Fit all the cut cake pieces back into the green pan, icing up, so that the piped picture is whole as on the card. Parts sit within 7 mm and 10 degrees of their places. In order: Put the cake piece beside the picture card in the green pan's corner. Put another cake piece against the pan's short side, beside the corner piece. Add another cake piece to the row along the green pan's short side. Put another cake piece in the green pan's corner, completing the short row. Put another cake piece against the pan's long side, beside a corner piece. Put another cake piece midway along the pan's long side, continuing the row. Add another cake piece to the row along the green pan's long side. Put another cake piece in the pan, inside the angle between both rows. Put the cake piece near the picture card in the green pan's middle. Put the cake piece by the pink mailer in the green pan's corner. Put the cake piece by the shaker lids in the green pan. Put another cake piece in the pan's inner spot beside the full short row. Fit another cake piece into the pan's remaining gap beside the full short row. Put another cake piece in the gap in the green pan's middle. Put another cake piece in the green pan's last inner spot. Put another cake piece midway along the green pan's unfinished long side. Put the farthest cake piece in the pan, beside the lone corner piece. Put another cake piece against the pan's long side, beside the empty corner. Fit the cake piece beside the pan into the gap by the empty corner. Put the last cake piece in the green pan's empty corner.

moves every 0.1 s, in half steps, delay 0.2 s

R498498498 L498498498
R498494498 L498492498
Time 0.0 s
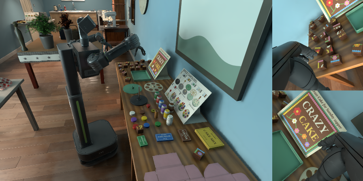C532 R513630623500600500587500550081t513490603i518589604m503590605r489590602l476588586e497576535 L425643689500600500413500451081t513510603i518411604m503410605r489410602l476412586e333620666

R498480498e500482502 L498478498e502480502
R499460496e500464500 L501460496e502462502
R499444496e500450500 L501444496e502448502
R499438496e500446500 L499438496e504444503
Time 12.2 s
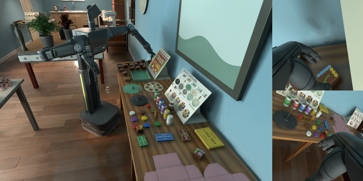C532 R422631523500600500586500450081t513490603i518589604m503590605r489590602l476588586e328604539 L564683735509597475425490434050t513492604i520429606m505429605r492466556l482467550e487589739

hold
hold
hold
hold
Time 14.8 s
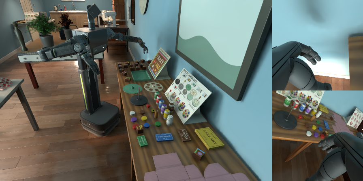C532 R422631524500600500586500450081t513490603i518589604m503590605r489590602l476588586e328604539 L539677794510596475431489429050t513492604i520429606m505429605r492466556l482467550e450617761

hold
hold
hold
hold
B503498500
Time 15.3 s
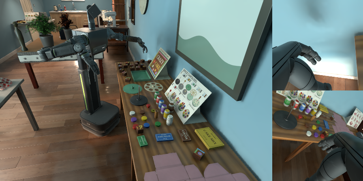C532 R422631524500600500586500450081t513490603i518589604m503590605r489590602l476588586e328604539 L539678795510596476431489428050t513492604i520429606m505429605r492466556l482467550e450617761

B511492500
B521484500
B531477500
B539471501
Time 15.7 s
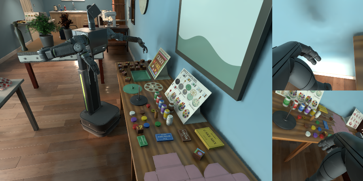C532 R423630520500600499586499450081t513490603i518589604m503590605r489590602l476588586e330604534 L541678791510596475431489428050t513492604i520429606m505429605r492466556l482467550e452617755

B545467501
B549464501
B551462501
B551462501
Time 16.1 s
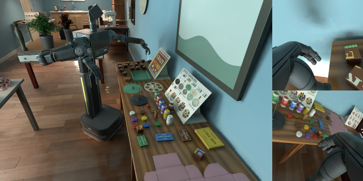C532 R434631497500600500587500450081t513490603i518589604m503590605r489590602l476588586e340604512 L550677769510596476431489428050t513492604i520429606m505429605r492466556l482467550e462617734

B549464500
B545467500
B538472501
B530478501
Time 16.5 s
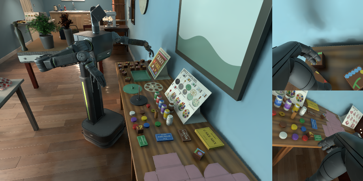C532 R446632469500600500587500450081t513490603i518589604m503590605r489590602l476588586e350604488 L562677742510597476431489428050t513492604i520429606m505429605r492466556l482467550e472617710

B521484500
B511492500
hold
hold
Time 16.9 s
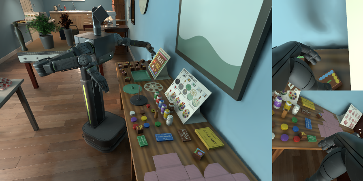C532 R450632461500600500587500450081t513490603i518589604m503590605r489590602l476588586e355604477 L565677733510597476431489428050t513492604i520429606m505429605r492466556l482467550e476617699

hold
hold
hold
hold
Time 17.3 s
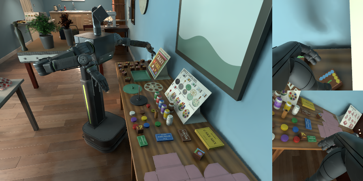C532 R449631462500600500587500450081t513490603i518589604m503590605r489590602l476588586e355604477 L565678734510596476431489428050t513492604i520429606m505429605r492466556l482467550e477617699

hold
hold
L498506501
L498512501
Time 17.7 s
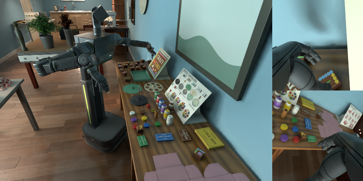C532 R449631462500600500587500450081t513490603i518589604m503590605r489590602l476588586e355604477 L565678734510596476431489428050t513492604i520429606m505429605r492466556l482467550e477617699

L496524501
L496530501
L494530501
L496524501
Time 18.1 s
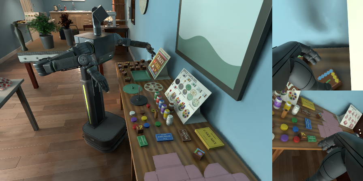C532 R449631462500600500587500450081t513490603i518589604m503590605r489590602l476588586e355604477 L565681735510596476431489428050t513492604i520429606m505429605r492466556l482467550e477619698

hold
L498506500
hold
hold
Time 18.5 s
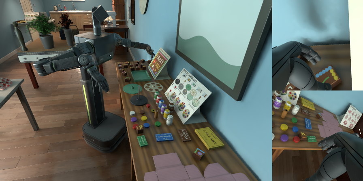C532 R449631462500600500587500450081t513490603i518589604m503590605r489590602l476588586e355604477 L564684735510596476431489428050t513492604i520429606m505429605r492466556l482467550e478620697

hold
L498526500
L499552498498498500500
L500558498
L500546498
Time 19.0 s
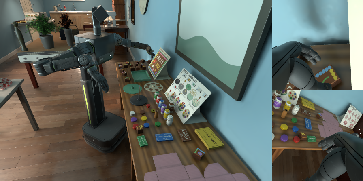C532 R449631462500600500587500450081t513490603i518589604m503590605r489590602l476588586e355604477 L564687735510596476431489428050t513492604i520429606m505429605r492466556l482467550e480622696

L500526500
hold
hold
hold
